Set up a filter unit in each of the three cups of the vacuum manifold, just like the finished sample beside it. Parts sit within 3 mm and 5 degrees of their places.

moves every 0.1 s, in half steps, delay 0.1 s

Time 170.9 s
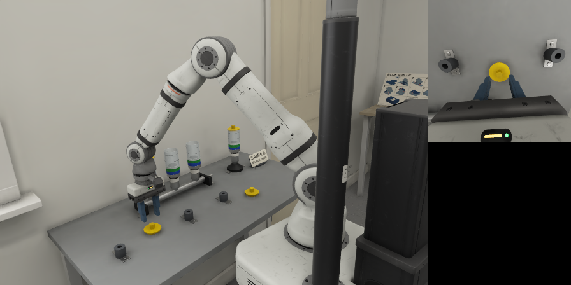C517 R438634477500600500427500431040e498509453

R500540500
R500542500
R502530499
R500516500
hold
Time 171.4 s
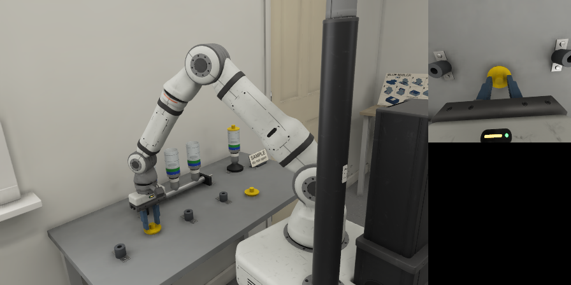C517 R438643477500600500427500431032e493513455

hold
hold
R502500499500500500468
hold
hold
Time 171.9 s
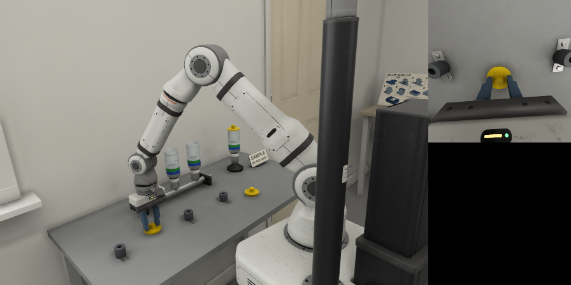C517 R438643477500600500427500431026e493513455

R500498500
hold
hold
R501490502
R501470502
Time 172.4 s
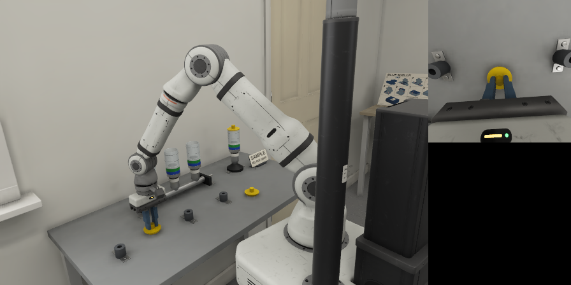C517 R438643477500600500427500431016e494513455

R502442503
R504412509
R511394519
R519388531
R526396545
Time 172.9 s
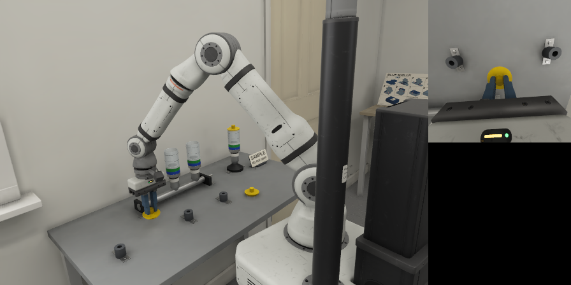C517 R440624480500600500427500431016e506503452

R535408561
R542420575
R545430586
R539436592
R531438598
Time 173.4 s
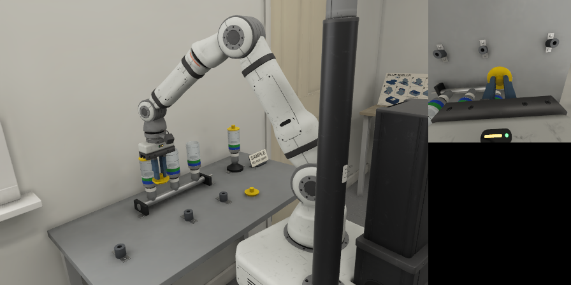C517 R449602497500600500427500431016e518497456

R521438600
R509438601
R500440602
R494444604
R493462595
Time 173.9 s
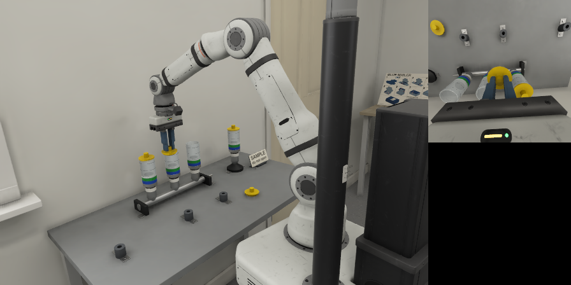C517 R452587523500600500427500431016e518501466

R492490576500500500500
R494516551
R496530522
R499530506
R502520499
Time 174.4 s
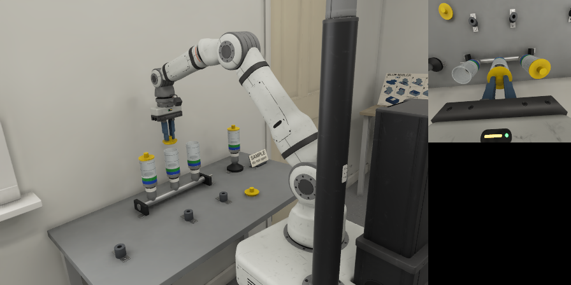C517 R451587537500600500428500431016e514507473

R502512499
hold
hold
hold
R500508500
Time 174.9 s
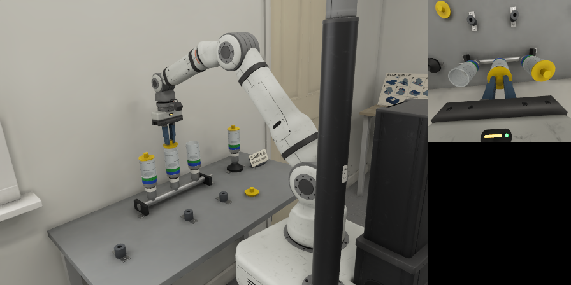C517 R451590537500600500428500431016e514507474

R500516500
R500518500
R500514500
R502514499
R500516500
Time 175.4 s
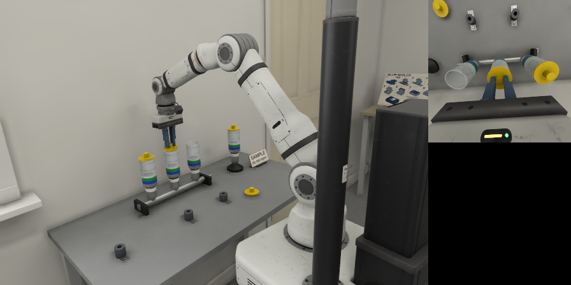C517 R451593537500600500428500431016e514507474

R500512500
R500506500500500500512
hold
hold
hold
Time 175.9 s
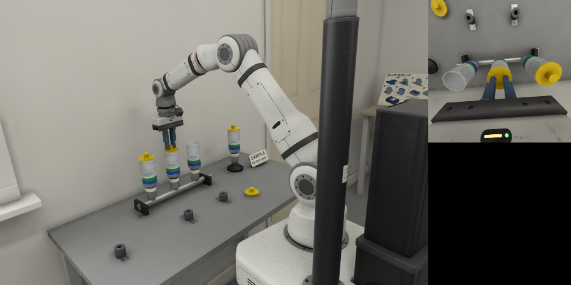C517 R451595537500600500428500431026e513508475

hold
hold
R500498500
R500482500
R503466501500500500503
R513454498
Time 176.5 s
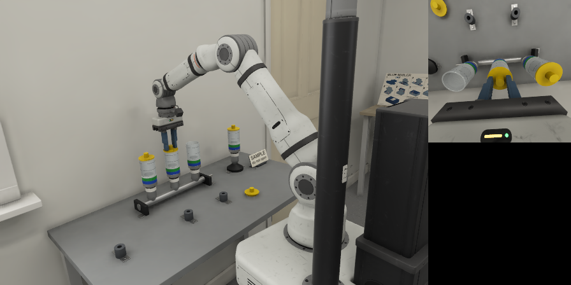C517 R451594537500600500428500431028e513508474

R532458497500500500503
R558484496
R584514495
R599538495
R601546496500500500504
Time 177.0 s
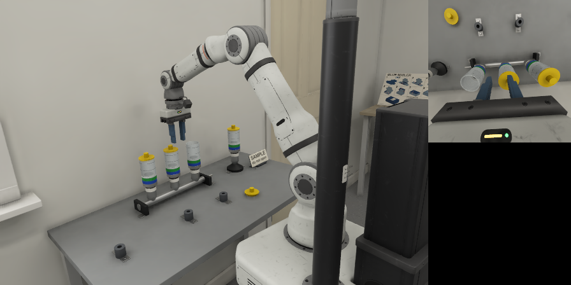C517 R464590536500600500428500431034e524500470

R600550494
R600552494
R600552494
R600552494
R600552494
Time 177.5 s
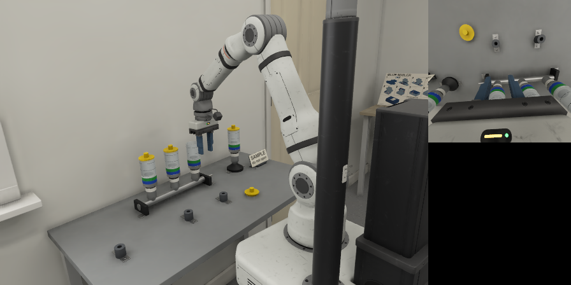C517 R490603535499600500427500431038e534496468

R600552494499500498503
R600550494
R599552495
R596558494
R589564495
